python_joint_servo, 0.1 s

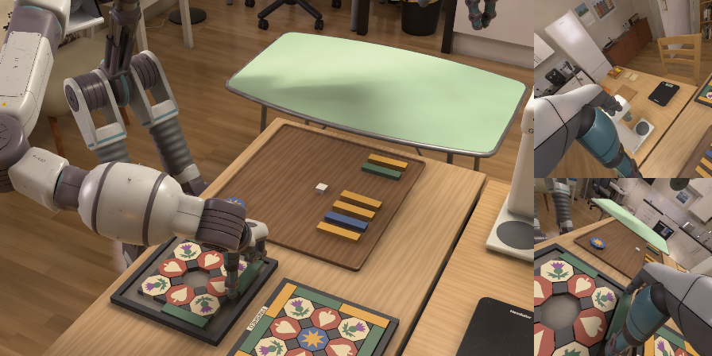R joints 87 46 -76 85 109 -73 -82, 689 -192 51, 0 1 -100, -36 93 1, 67, tips 21 -1 155, 22 117 156, 9 55 79. L joints 93 49 -31 106 58 -106 33, 741 325 499, 0 0 -100, -100 0 0, 119, tips 22 14 152, 30 -130 154, 6 -130 154. Torso joints 464. Camera 1594 -889 1135, -62 52 -59, 65 76 -1
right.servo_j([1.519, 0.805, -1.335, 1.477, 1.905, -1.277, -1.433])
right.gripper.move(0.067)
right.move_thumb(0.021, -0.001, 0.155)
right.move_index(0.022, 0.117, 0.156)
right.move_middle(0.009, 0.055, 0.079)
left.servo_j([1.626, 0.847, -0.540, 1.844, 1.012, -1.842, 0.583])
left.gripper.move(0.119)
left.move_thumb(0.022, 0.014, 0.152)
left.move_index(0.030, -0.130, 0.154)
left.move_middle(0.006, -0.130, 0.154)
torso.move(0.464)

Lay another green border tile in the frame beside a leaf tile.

right.servo_j([1.521, 0.804, -1.338, 1.476, 1.902, -1.277, -1.430])
right.gripper.move(0.051)
right.move_thumb(0.021, 0.004, 0.155)
right.move_index(0.022, 0.112, 0.157)
right.move_middle(0.009, 0.055, 0.080)
